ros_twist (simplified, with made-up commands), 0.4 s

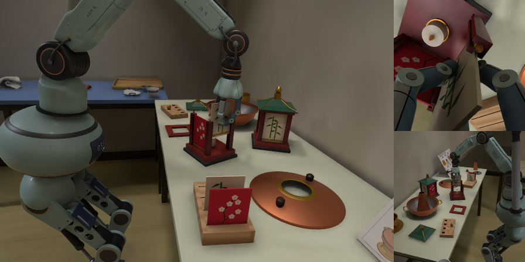R 493 -96 142, -6 6 -100, 49 -87 -8, 1, tips 0 -9 147, 6 5 146, -7 5 146. Base. Camera 336 -851 411, 9 92 -37, 100 -7 5

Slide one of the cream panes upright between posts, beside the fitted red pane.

twist: {linear: {x: 0.000, y: -0.001, z: -0.124}, angular: {x: 0.00, y: 0.00, z: 0.00}}
gripper: {position: 0.000}
thumb: {thumb_x: 0.000, thumb_y: 0.000, thumb_z: 0.000}
index: {index_x: 0.000, index_y: 0.000, index_z: 0.000}
middle: {middle_x: 0.000, middle_y: 0.000, middle_z: 0.000}
cmd_vel: {linear: {x: 0.000, y: 0.000}, angular: {z: 0.000}}
